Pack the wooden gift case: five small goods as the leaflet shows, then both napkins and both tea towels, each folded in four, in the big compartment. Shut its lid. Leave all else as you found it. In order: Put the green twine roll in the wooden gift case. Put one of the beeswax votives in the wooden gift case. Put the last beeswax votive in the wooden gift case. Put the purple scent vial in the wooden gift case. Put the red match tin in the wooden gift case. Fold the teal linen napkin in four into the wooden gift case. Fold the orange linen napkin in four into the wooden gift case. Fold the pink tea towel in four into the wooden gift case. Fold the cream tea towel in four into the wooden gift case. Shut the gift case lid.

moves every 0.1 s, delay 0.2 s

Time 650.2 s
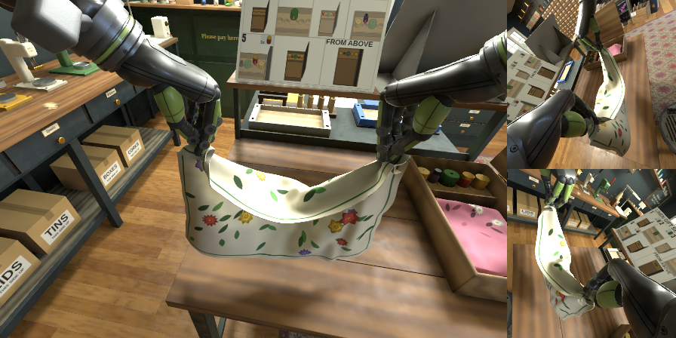C540 R553547317500600500443500582000t514546623i522550625m502549626r487547622l473549609e635526260 L485546317500600500410500456000t513445620i521453624m501444628r487453622l472451609e402516280 E500540

hold
hold
hold
hold
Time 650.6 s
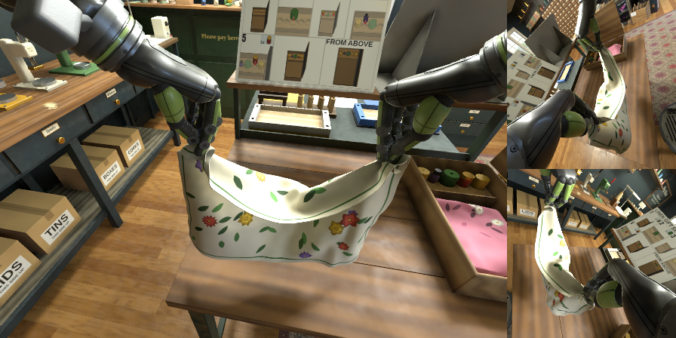C540 R553547317500600500443500582000t514546623i522550625m502549626r487547622l473549609e635526260 L485546317500600500410500456000t513445620i521453624m501444628r487453622l472451609e402516280 E500540

hold
hold
hold
hold
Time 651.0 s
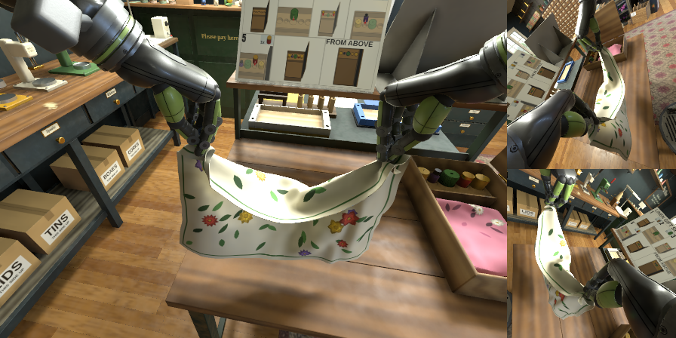C540 R553547317500600500443500582000t514546623i522550625m502549626r487547622l473549609e635526260 L485546317500600500410500456000t513445620i521453624m501444628r487453622l472451609e402516280 E500540

hold
hold
hold
hold
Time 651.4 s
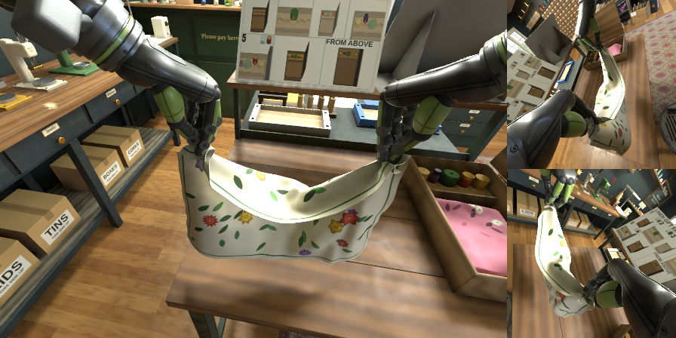C540 R553547317500600500443500582000t514546623i522550625m502549626r487547622l473549609e635526260 L485546317500600500410500456000t513445620i521453624m501444628r487453622l472451609e402516280 E500540

hold
hold
hold
hold
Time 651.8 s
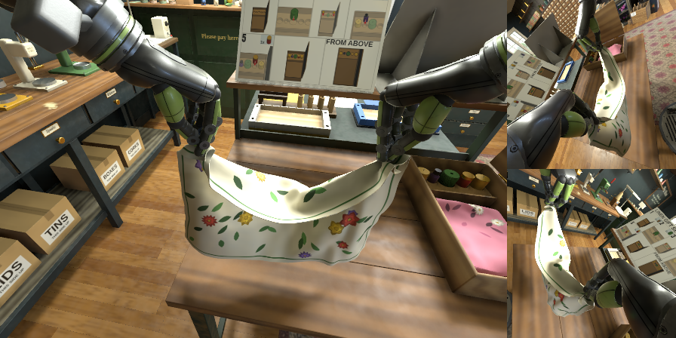C540 R553547317500600500443500582000t514546623i522550625m502549626r487547622l473549609e635526260 L485546317500600500410500456000t513445620i521453624m501444628r487453622l472451609e402516280 E500540

hold
hold
hold
hold
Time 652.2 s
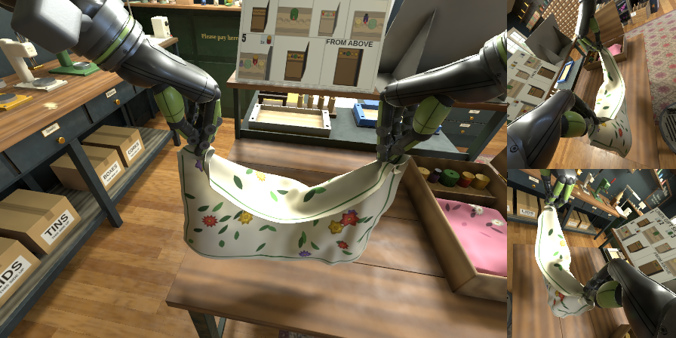C540 R553547317500600500443500582000t514546623i522550625m502549626r487547622l473549609e635526260 L485546317500600500410500456000t513445620i521453624m501444628r487453622l472451609e402516280 E500540

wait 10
R506502497 L503503497
R512505494 L505505494501501500500
R518508491500501500500 L508508491
R522510488 L510509489
R523511487500501500500 L510511489
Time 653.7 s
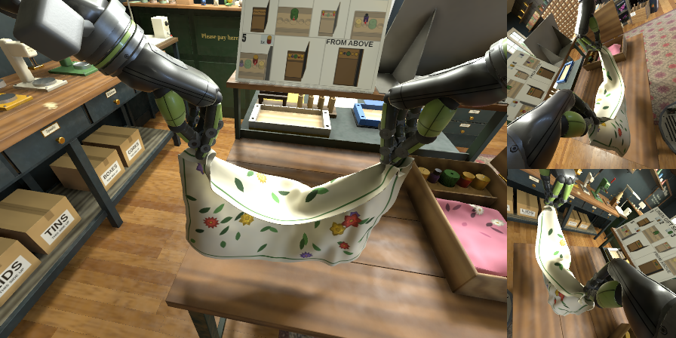C540 R555547316500600500443500582000t514546623i522550625m502549626r487547622l473549609e636528258 L485547316500600500410500457000t513445620i521453624m501444628r487453622l472451609e402516280 E500540

R522513487 L509513489
R520515488 L508515489e483511487
R518517488 L508517489e482511487
R516520489 L507520489e482514489
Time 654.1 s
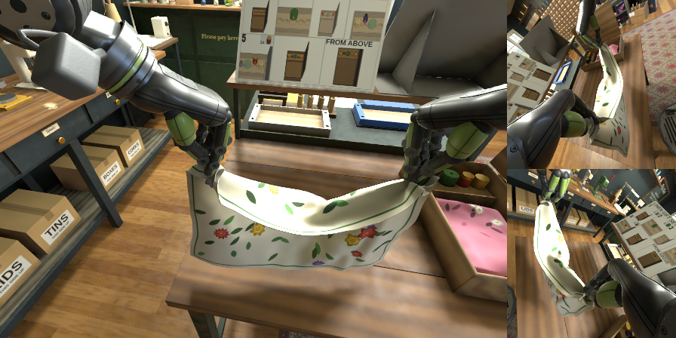C540 R563552311500600500444500583000t514546623i522550625m502549626r487547622l473549609e640536251 L489552312500600501410500457000t513445620i521453624m501444628r487453622l472451609e402517280 E500540

R514523492 L507523491e482516490
R511524498 L505524497e482518491
R508524503 L504525504e483519493
R505524509 L503524510
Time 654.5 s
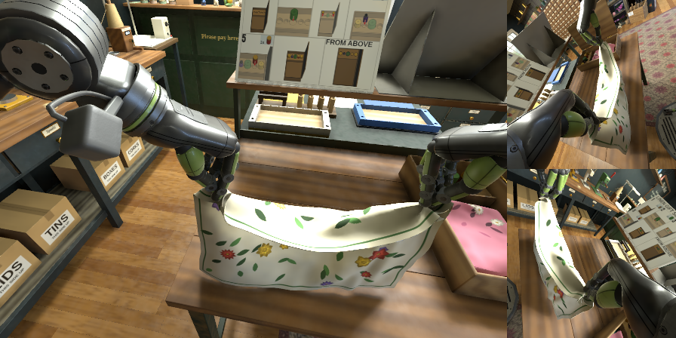C540 R570560307500600500444500583000t514546623i522550625m502549626r487547622l473549609e643544243 L491560308500600501410500457000t513446620i521453624m501444628r487453622l472451609e402517280 E500540

R503523514 L502523514
R502521518 L502521518
R502519519 L502520520
R502518520 L502518520
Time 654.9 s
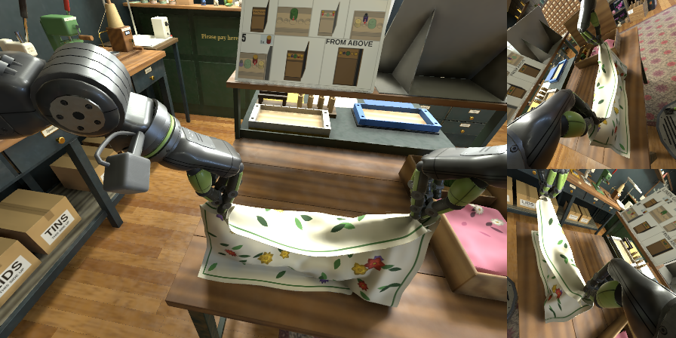C540 R571570310500600499444501583000t514546623i522550625m502549626r487547622l473549609e644548242 L492570311500600500410500457000t513446620i521453624m501444628r487453622l472451609e402521283 E500540

R502517521501501500500 L502517521
R502516521 L501516521
R502516521 L501516521
R502516521e492484527 L502516520e490513497
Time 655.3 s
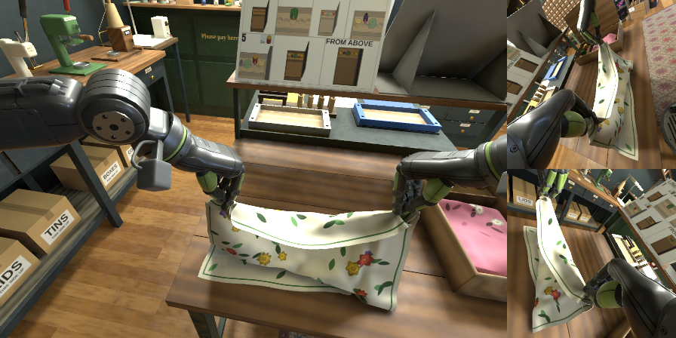C540 R571578319500600500444501583000t514546623i522550625m502549626r487547622l473549609e643546246 L492577320500600500410500457000t513446620i521453624m501444628r487453622l472451609e403525287 E500540

R502516521e491485528 L502516521
R503515521e491486527 L502516521
R502516520 L501516521
R502516521 L502516521
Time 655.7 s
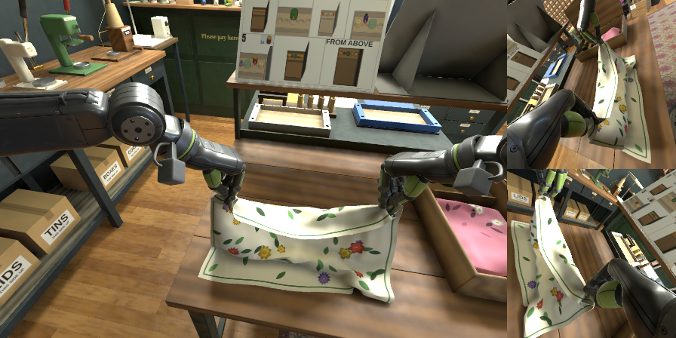C540 R571584328500600500444500583000t514546623i522550625m502549626r487547622l473549609e642544252 L492584329500600500410500457000t513446620i521453624m501444628r487453622l472451609e406529291 E500540

R502516521 L502516521
R502516521 L502515520
R502516521 L502515520
R502515521 L501516521
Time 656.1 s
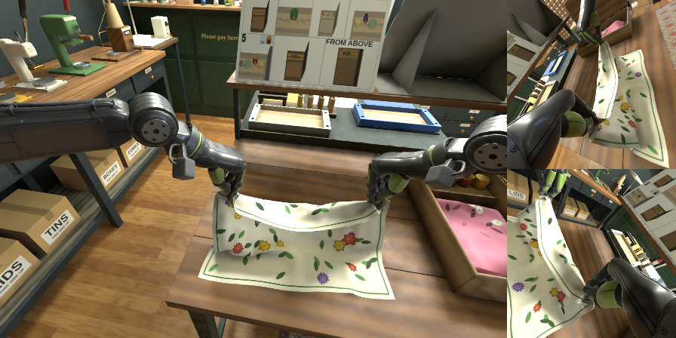C540 R572591337500600500444500583000t514546623i522550625m502549626r487547622l473549609e639543259 L492591338500600500410500457000t513446620i521453624m501444628r487453622l472451609e409534295 E500540

R502515521 L501516521
R502515522 L502515521e496513500
R502515522 L502515521
R502515522e483494528 L502515521
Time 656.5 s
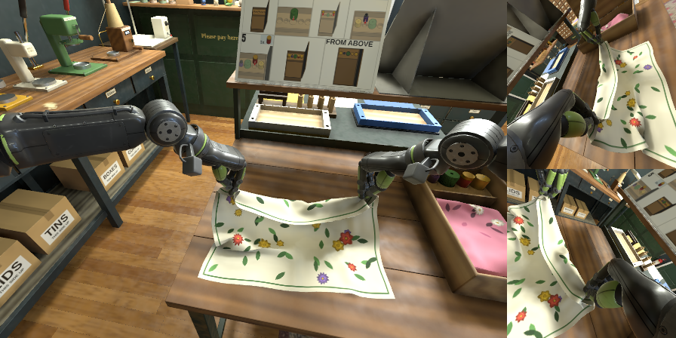C540 R572598347500600500444500583000t514546623i522550625m502549626r487547622l473549609e636543266 L492598348500600500410500457000t513446620i521453624m501444628r487453622l472451609e412539299 E500540

R502515521 L502515521
R502514522 L501515521
R502515522 L501515520
R502515522 L501514521
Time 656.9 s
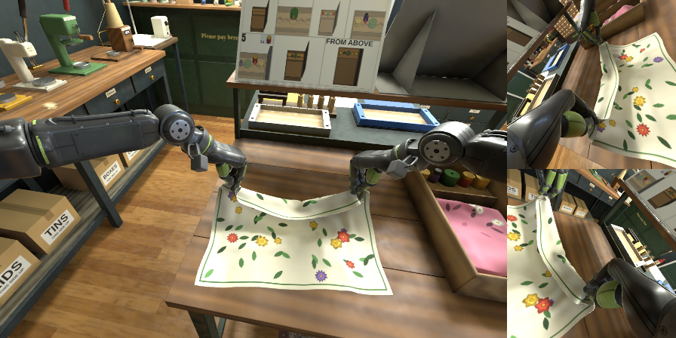C540 R572604356500600500444500583000t514546623i522550625m502549626r487547622l473549609e632543274 L492604357500600500410500457000t513446620i521453624m501444628r487453622l472451609e417543302 E500540

R501515521 L502514520
R502512518 L502512516
R502509513 L502509511
L502504505
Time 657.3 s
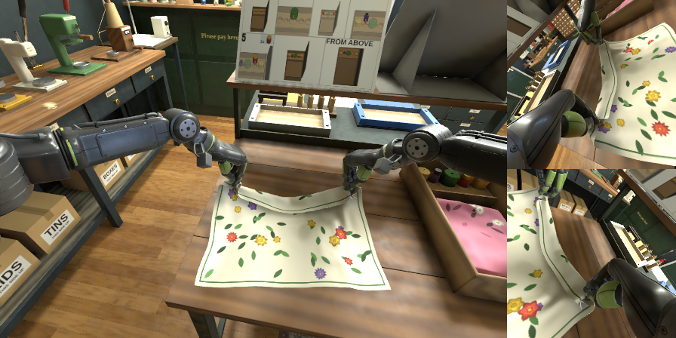C540 R572610365500600500444500583000t514546623i522550625m502549626r487547622l473549609e627546281 L492610366501600500410500457000t513446620i521453624m501444628r487453622l472451609e422549305 E500540

R501502501
L501500499
R502501500
hold
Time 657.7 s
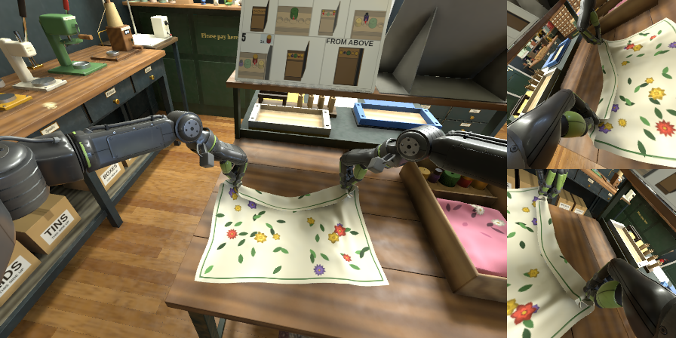C540 R572612369500600500444500583000t514546623i522550625m502549626r487547622l473549609e626548284 L493612370501600500410501457000t513446620i521453624m501444628r487453622l472451609e425551306 E500540

hold
hold
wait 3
R502499496e493495508 L500499494e486498494
R502498492e496488503 L500497489
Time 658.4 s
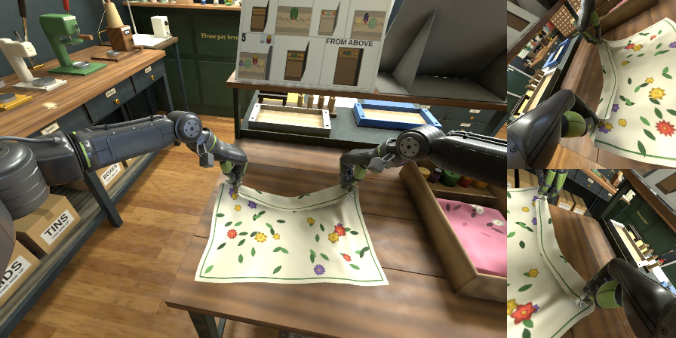C540 R572612369500600500444500583000t514546623i522550625m502549626r487547622l473549609e625548284 L493612370501600500410501457000t513446620i521453624m501444628r487453622l472451609e425551307 E500540

R501496486e500487498 L499495482500499501500
R500493483 L498494478
R501495481 L497495476
R501495481 L498495476
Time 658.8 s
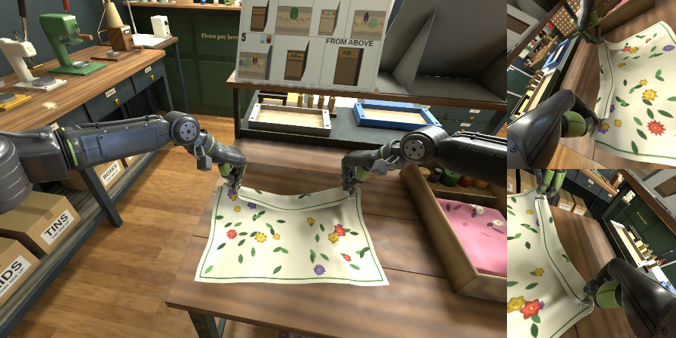C540 R572611364500600500444500583000t514546623i522550625m502549626r487547622l473549609e627546282 L492611364500600500410500456000t513446620i521453624m501444628r487453622l472451609e422548305 E500540

R502497481 L499496476
R502498480 L499498475
R502499480 L499498475
R501499479 L499499475
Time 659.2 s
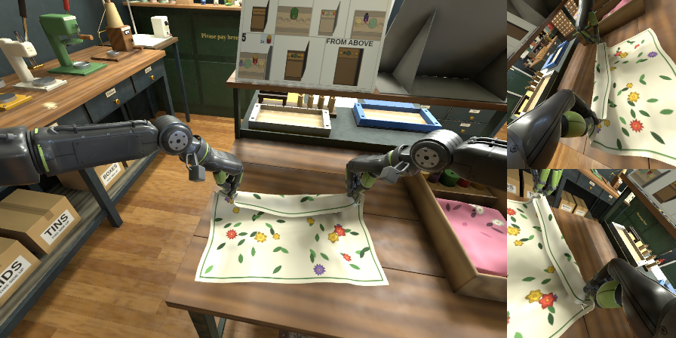C540 R572609356500600500445500583000t514546623i522550625m502549626r487547622l473549609e631545276 L490608354500600500410500456000t513446620i521453624m501444628r487453622l472451609e415544301 E500540

R501502479 L499502475
R502504479 L499504475
R502506480 L500506475e478500483
R501507480 L500507476
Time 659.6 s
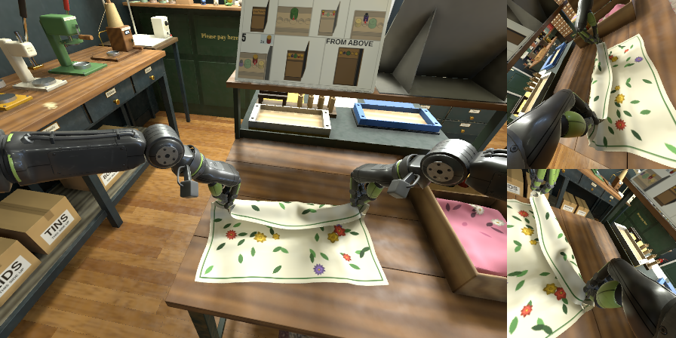C540 R571608348500600500445500583000t514546623i522550625m502549626r487547622l473549609e635545269 L489608344500600500410500456000t513446620i521453624m501444628r487453622l472451609e410542298 E500540

R501509480 L501509476
R502511480 L501511477
R502512480e499498501 L501513477
R502513480 L501514478
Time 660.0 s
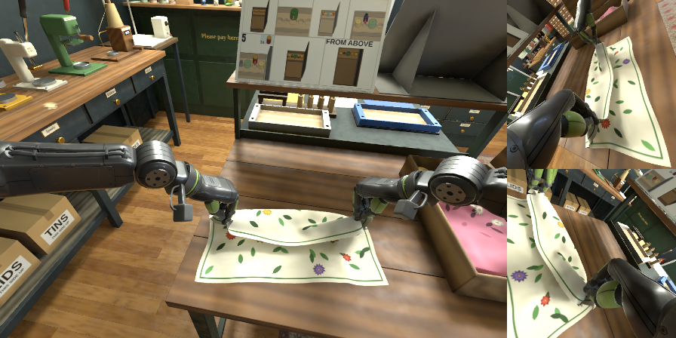C540 R571611339500600500445500583000t514546623i522550625m502549626r487547622l473549609e638547264 L488611334500600500410500456000t513445620i521453624m501444628r487453622l472451609e406541295 E500540

R502515480 L501515478
R502516480 L501516478
R502516480 L502516479
R502516481 L502517481
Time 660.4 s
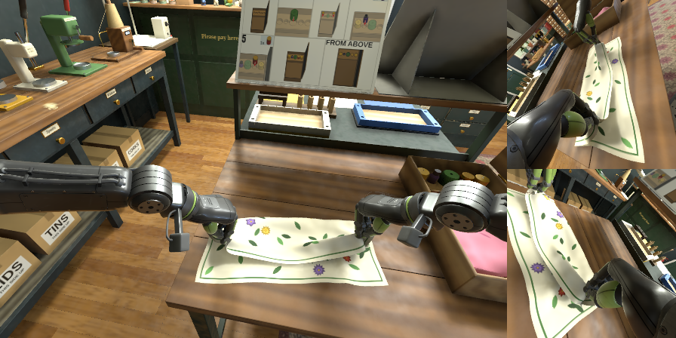C540 R571618331500600500445500583000t514546623i522550625m502549626r487547622l473549609e640549258 L488617325500600500410500456000t513446620i521453624m501444628r487453622l472451609e403544293 E500540

R503513485 L502515484
R503509490 L502510488
R502506494 L502506493
R502503498
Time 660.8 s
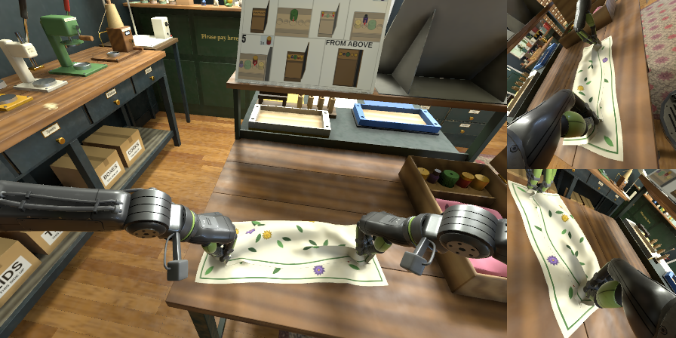C540 R571623324500600500444500583000t514546623i522550625m502549626r487547622l473549609e642552254 L488623319500600500410500456000t513446620i521453624m501444628r487453622l472451609e401549292 E500540

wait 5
L501502499
hold
L502502498
hold
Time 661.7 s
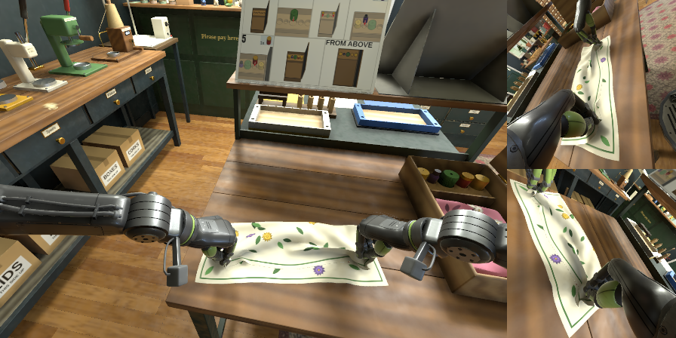C540 R571624323500600500445500583000t514546623i522550625m502549626r487547622l473549609e642553253 L488624318500600500410500456000t513446620i521453624m501444628r487453622l472451609e401550292 E500540

hold
hold
R503501497 L501501497500501501500
R503502494500499500500 L500502494500502501500e487496487
R504503491499498500500 L500503491500502500500
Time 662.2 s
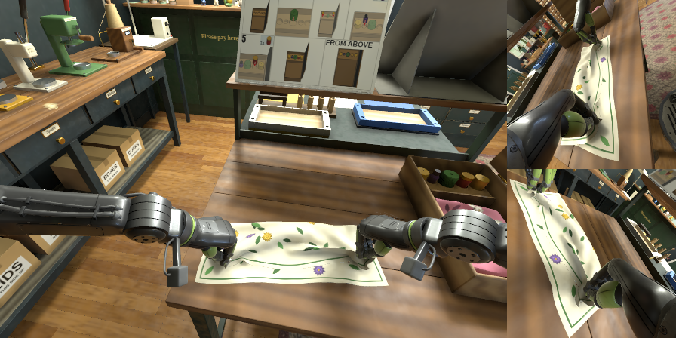C540 R571624323500600500445500583000t514546623i522550625m502549626r487547622l473549609e642553253 L488624318500600500410500456000t513446620i521453624m501444628r487453622l472451609e401550292 E500540

R504503489499498500500 L500503489500503500500
R504502489500498500500 L500503488500504500500
R504503488 L500503488500503500500
R504503490499499500500 L500503490499502501500
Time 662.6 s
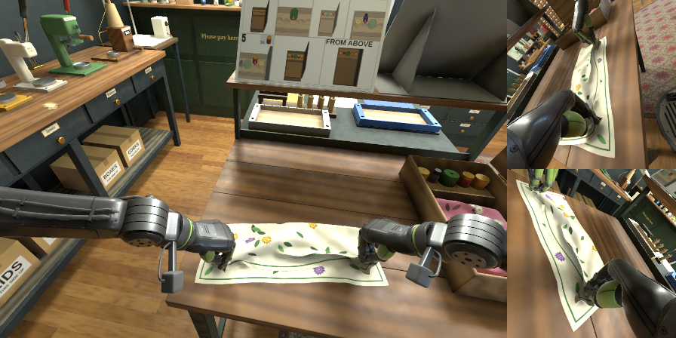C540 R572624320500600500443500582000t514546623i522550625m502549626r487547622l473549609e643553250 L487624315500600500409500459000t513445620i521453624m501444628r487453622l472451609e400549291 E500540

R504502493499499500500 L501503493499502501500
hold
hold
hold
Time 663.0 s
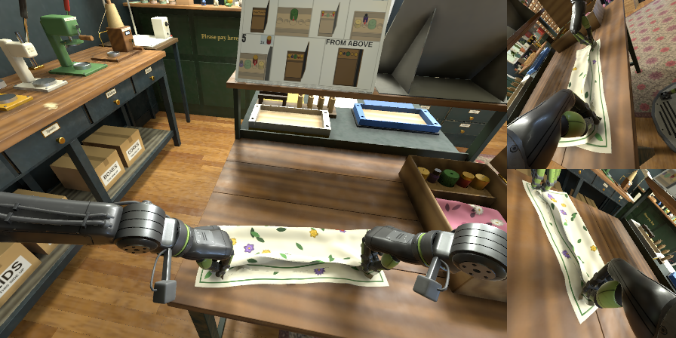C540 R572625316500600500442501581000t514546623i522550625m502549626r487547622l473549609e643554247 L486625311500600500407499463000t513445620i521453624m501444628r487453622l472451609e399549290 E500540

hold
R502497501498499499500 L502498500500501502500
R502493503497499498500 L502494501499501504500
R502489505495499497500 L503489504498501506500
R502486506493498495500 L503486505497501508500
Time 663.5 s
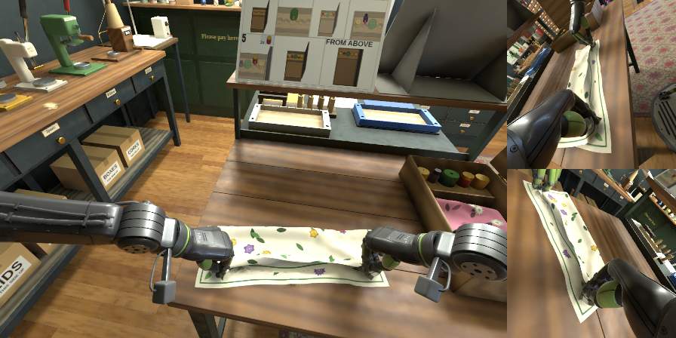C540 R572625316501600499441502581000t514546623i522550625m502549626r487547622l473549609e643554247 L486625311499600499407499463000t513445620i521453624m501444628r487453622l472451609e400549290 E500540

R501484507493498494500e490483534 L503484505497501509500
R500485506493498495500 L503485505497501509500
R501488505494498496500 L503488504498501507500
R501492503495499497500 L503491502498501505500
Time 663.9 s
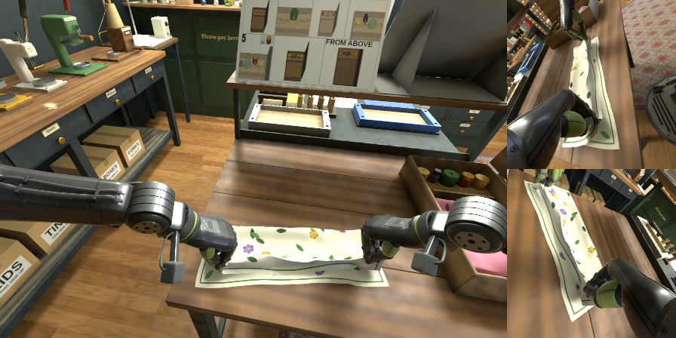C540 R572619318508599490440512579000t514546623i522550625m502549626r487547622l473549609e642551253 L486619313488599496407487465000t513445620i521453624m501444628r487453622l472451609e405541294 E500540

R502495502
hold
L501501499
hold
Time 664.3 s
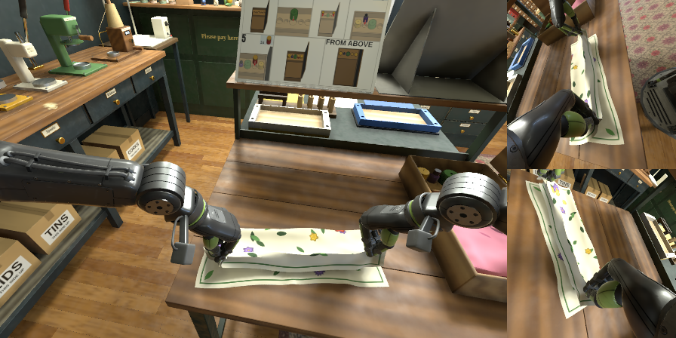C540 R572615319513598484440521577000t514546623i522550625m502549626r487547622l473549609e640548258 L486615315481598493408479467000t513445620i521453624m501444628r487453622l472451609e408537296 E500540

hold
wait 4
R501501497 L502501497
R501501493 L502501494
R502500488 L501500491e485501487
